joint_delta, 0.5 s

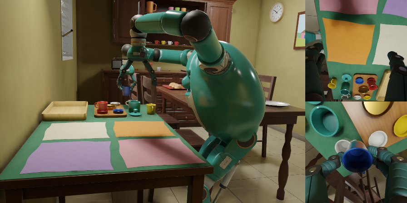R joints 99 67 -64 105 93 -94 74, 502 -196 910, 1 -1 -100, 97 -23 1, 43, tips 0 -30 145, 12 29 146, -12 31 146. L joints 116 98 -73 124 -68 93 69, 393 298 1001, 0 0 -100, 96 26 0, 126, tips 0 75 145, 12 -74 147, -12 -74 147. Torso joints 406. Base. Camera 302 1339 1105, 2 -98 -17, -100 -3 4

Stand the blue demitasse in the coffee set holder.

R536385488452479486710485t500513497i500491498m500489498 B500500500
